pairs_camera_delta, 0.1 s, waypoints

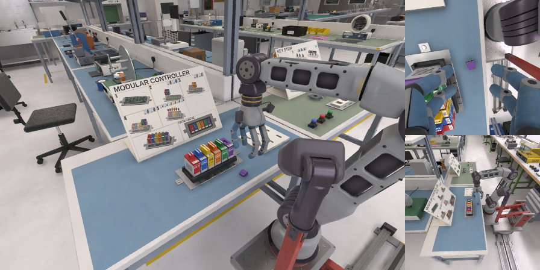R 149 42 674, 3 90 43, 48 37 -80, 58, tips 18 -37 146, 18 37 146, -18 36 146, -18 -36 146. Base. Camera 520, -4 -83 -55

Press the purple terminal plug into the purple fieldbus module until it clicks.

position x=+6 y=+32 z=+24 rotation rx=+6.4 ry=-12.0 rz=-6.4 grip=+1 thumb thumb_x=+0 thumb_y=+1 thumb_z=+0 index index_x=+0 index_y=+0 index_z=+0 middle middle_x=+0 middle_y=+1 middle_z=-1 ring ring_x=+0 ring_y=+0 ring_z=+0 | base forward=+0 left=+0 turn_left=+0.0
